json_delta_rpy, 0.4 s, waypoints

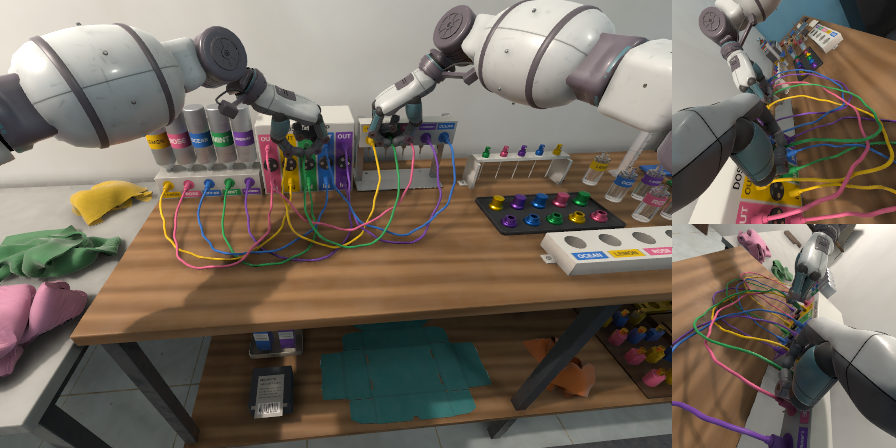R 950 -197 940, 13 -3 -99, 5 100 -2, 0, tips 26 48 133, 27 69 136, 9 54 85. L 900 11 945, 23 -9 -97, -19 97 -14, 0, tips 21 -49 134, 28 -66 136, 9 -56 78. Base. Head -5 38. Camera 259 -7 1248, 79 -6 -62, -8 -100 0

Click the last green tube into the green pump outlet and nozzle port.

{"right": {"position": {"x": 1.6, "y": -0.3, "z": 0.0}, "rotation": {"roll": 0.0, "pitch": 0.0, "yaw": -0.5}, "thumb": {"thumb_x": 0.0, "thumb_y": 12.5, "thumb_z": -6.5}, "index": {"index_x": 2.5, "index_y": -12.5, "index_z": -7.5}, "middle": {"middle_x": 0.2, "middle_y": -0.1, "middle_z": 0.0}}, "left": {"position": {"x": 16.2, "y": -4.0, "z": -13.5}, "rotation": {"roll": 6.3, "pitch": 2.7, "yaw": 6.6}, "thumb": {"thumb_x": 6.0, "thumb_y": -17.5, "thumb_z": -10.0}, "index": {"index_x": 3.5, "index_y": 15.0, "index_z": -10.0}, "middle": {"middle_x": 0.0, "middle_y": 0.0, "middle_z": 0.1}}, "base": {"forward": 0.2, "left": 0.0, "turn_left": 0.0}, "head": {"pan": 0.1, "tilt": 0.0}}
